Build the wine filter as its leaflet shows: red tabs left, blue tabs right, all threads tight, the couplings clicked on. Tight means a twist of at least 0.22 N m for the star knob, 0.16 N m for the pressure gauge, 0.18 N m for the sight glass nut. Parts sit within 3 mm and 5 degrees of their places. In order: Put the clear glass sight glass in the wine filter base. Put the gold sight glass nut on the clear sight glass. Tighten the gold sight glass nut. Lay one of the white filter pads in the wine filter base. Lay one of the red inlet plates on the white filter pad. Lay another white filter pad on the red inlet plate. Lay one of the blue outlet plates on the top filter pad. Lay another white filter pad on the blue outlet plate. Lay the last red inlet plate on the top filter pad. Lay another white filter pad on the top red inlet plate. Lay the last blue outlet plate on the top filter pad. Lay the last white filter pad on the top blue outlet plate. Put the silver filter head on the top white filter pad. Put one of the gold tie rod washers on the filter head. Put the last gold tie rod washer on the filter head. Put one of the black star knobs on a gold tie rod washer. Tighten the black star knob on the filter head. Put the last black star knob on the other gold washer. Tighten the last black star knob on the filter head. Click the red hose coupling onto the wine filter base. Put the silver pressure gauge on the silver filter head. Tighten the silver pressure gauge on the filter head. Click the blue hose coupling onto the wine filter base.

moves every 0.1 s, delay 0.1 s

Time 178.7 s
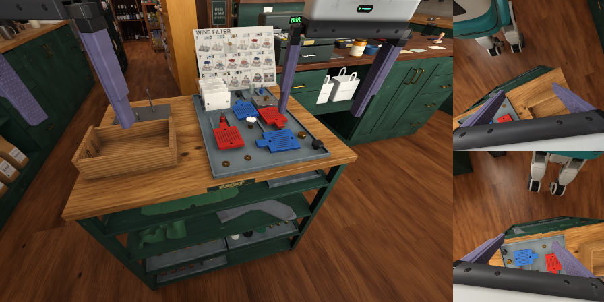C542 R545548332500600500400500507128e592492275 L447539311500600500400500507128e391488263 E504542

hold
R500497500 L500497500
R500490500e500491500 L500491500e500491500
R500482500e500482500 L500482500e500482500
R500476500e500477500 L500476500e500477500
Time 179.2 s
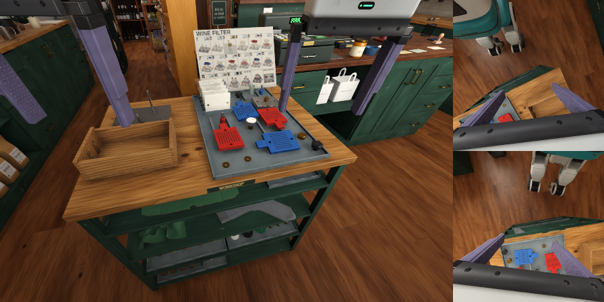C542 R545547332500600500400500507128e592493275 L447539311500600500400500507128e391489263 E504542

R500475500e499477500 L500474500e501477500
R500476500e499478500 L500476500e501478500
R500480500e500480500 L500480500e500480500
R500486500e502482500 L500486500e498482500
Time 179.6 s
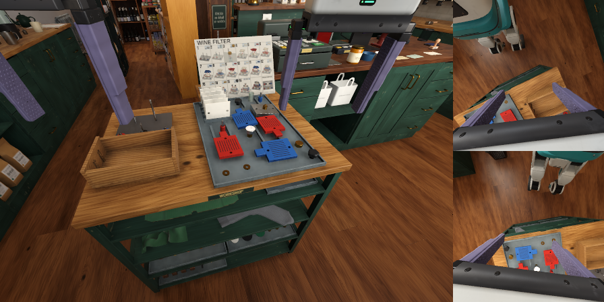C542 R545546332500600500400500507128e592493275 L447538311500600500400500507128e392488263 E504542

Re502489500 L500494500e498489500
hold
hold
hold
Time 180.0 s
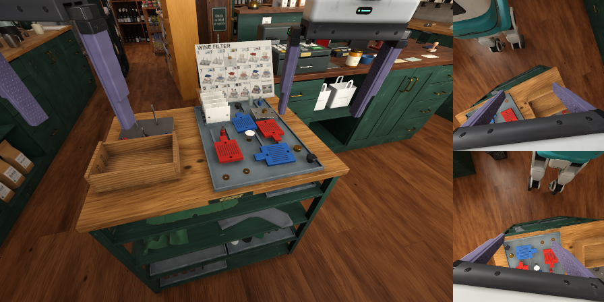C542 R545548332500600500400500507128e593492275 L447540311500600500400500507128e391488263 E504542

hold
B500500498
B500500488
B500500472
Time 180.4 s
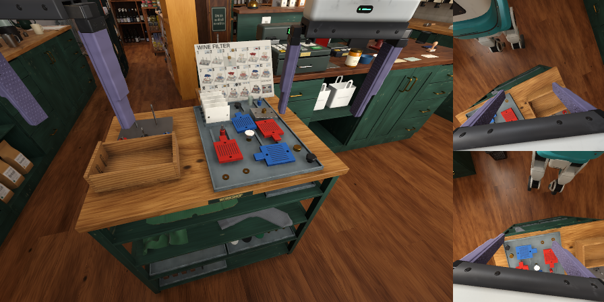C542 R545548332500600500400500507128e592492275 L447539311500600500400500507128e391488263 E504542

B500500455
R502500500 L502500500 B500500443
B500500438
R501500499 B500500441
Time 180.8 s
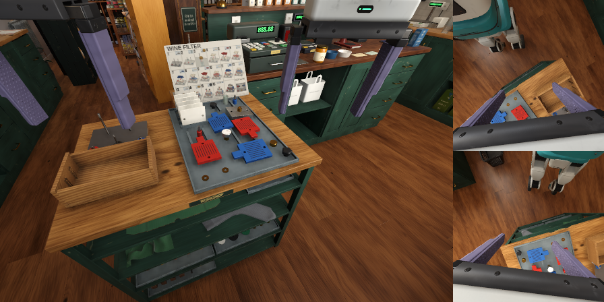C542 R545548332500600500400500507128e591492277 L448540311500600500400500507128e390488261 E504542

B500500451
R499499500 B500500467
B500500485
R497500500 L498500500 B506500498
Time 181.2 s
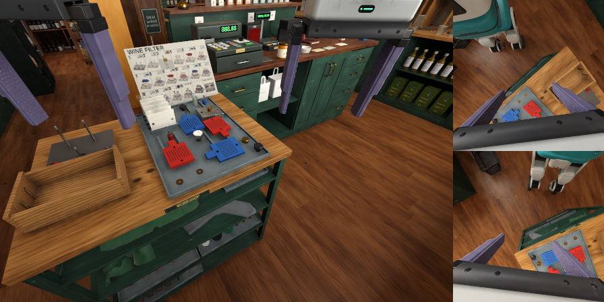C542 R545547332500600500400500507128e592492275 L448539311500600500400500507128e391487263 E504542

R498500500 B518500502
B532500501
B543500500
B552500500
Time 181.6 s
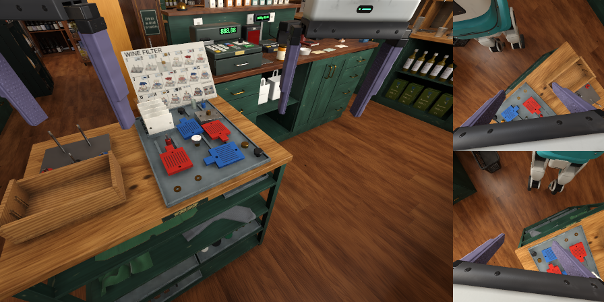C542 R545547332500600501400500507128e592492273 L447539311500600500400500507128e391488261 E504542

B559500501
B562500501
B562500501
B558500500
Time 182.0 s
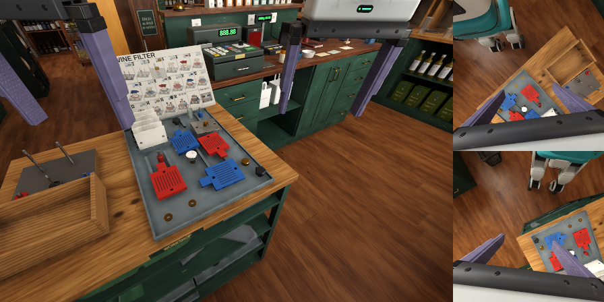C542 R545548332500600500400500507128e592492271 L447539311500600500400500507128e391488260 E504542

B551500500
B542500500
B531500501
B518500501
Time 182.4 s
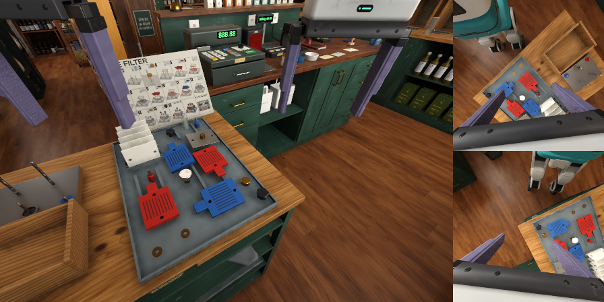C542 R545548332500600500400500507128e592492272 L447540311500600500400500507128e391488261 E504542

B505500498
B499500489
B499500476
B500500462
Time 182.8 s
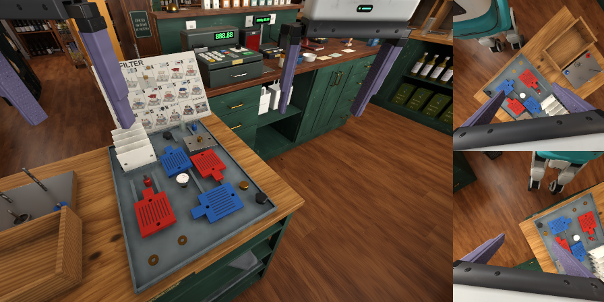C542 R545547332500600500400500507128e592492276 L447539311500600500400500507128e391488263 E504542

R502501502 L502501502 B500500450
B501500440
L501499499 B501500432
R501500500 B500500428
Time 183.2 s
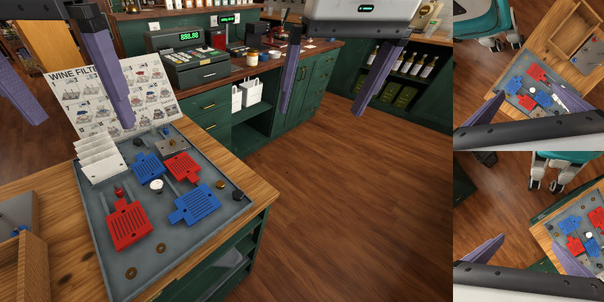C542 R545547332500600500400500507128e591492277 L448539311500600500400500507128e390488261 E504542

R501501500 B500500426
B500500427
B500500432
B500500439
